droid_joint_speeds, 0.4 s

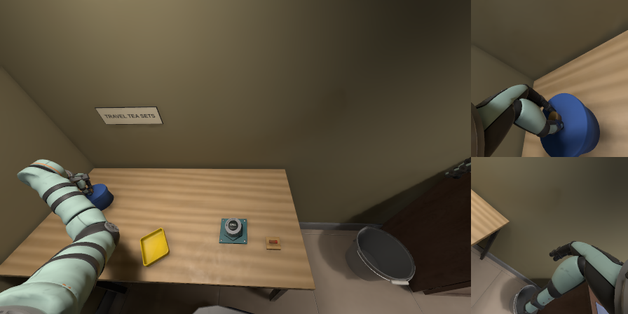R joints 46 126 -30 126 -94 56 -158, 424 -373 339, 0 0 -100, 100 0 0, 81, tips 13 -10 103, 18 89 104, 3 90 105. L joints 41 33 71 70 144 96 126, 420 705 84, -8 -3 -100, -74 -67 8, 8, tips 14 -23 105, 14 -50 106, 5 -38 53. Torso joints 206. Base. Camera 170 19 603, 72 17 -68, 20 -98 -4

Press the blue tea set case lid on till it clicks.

[0.00, 0.00, 0.00, 0.00, 0.00, 0.00, 0.00, 0.00, 0.000, 0.000, 0.000, 0.000, 0.000, 0.000, 0.000, 0.000, 0.000, -0.03, -0.12, 0.07, 0.16, 0.10, -0.13, -0.02, 1.00, 0.000, 0.000, 0.000, 0.000, 0.000, 0.000, 0.000, 0.000, 0.000, 0.000, 0.000, 0.000, 0.000]
